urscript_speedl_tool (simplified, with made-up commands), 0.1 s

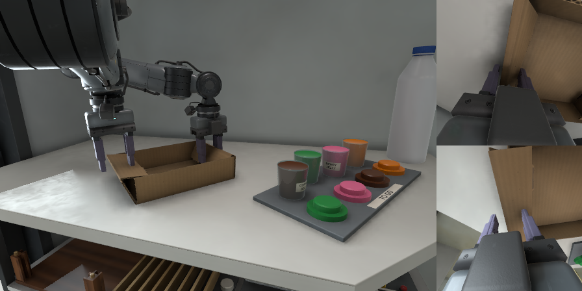R -244 192 568, 1 100 1, 85 -1 52, 53. L -31 233 716, 0 100 0, -85 0 -52, 42. Base. Camera 265, -1 27 96, 100 3 0

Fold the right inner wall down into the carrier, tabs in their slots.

right: speedl(in_tool([0.000, 0.000, 0.000, 0.00, 0.00, 0.00]), a=5)
right: rq_move(112)
left: speedl(in_tool([0.002, 0.004, 0.027, 0.00, 0.00, 0.00]), a=5)
left: rq_move(149)
set_base([0.000, 0.000, 0.00])
